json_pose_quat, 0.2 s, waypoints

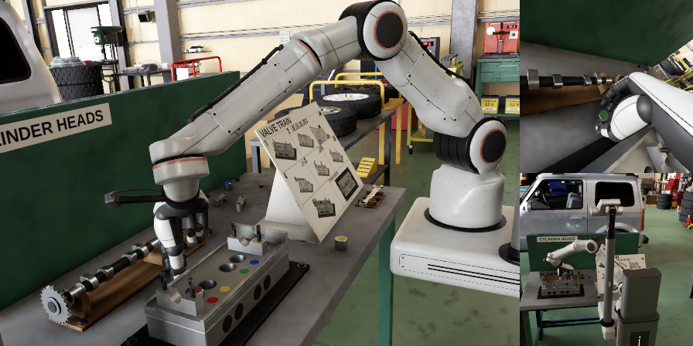R 554 423 32, -1 0 -100, 70 -71 0, 38, tips 22 38 177, 34 97 178, 9 97 178, -14 57 94, -30 55 85. Base. Camera -13 1051 476, 47 -83 -29, -88 -48 -6
{"arm": {"position": [0.554, 0.423, 0.032], "rotation": [0.000, -0.925, -0.379, 0.003], "gripper": 0.038, "thumb": [0.022, 0.038, 0.177], "index": [0.034, 0.097, 0.178], "middle": [0.009, 0.097, 0.178], "ring": [-0.014, 0.057, 0.094], "little": [-0.030, 0.055, 0.085]}, "base": [0.000, 0.000, 0.000]}

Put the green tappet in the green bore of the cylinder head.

{"arm": {"gripper": 0.031, "thumb": [0.022, 0.043, 0.177], "index": [0.034, 0.093, 0.178], "middle": [0.009, 0.092, 0.178], "little": [-0.030, 0.056, 0.084]}}
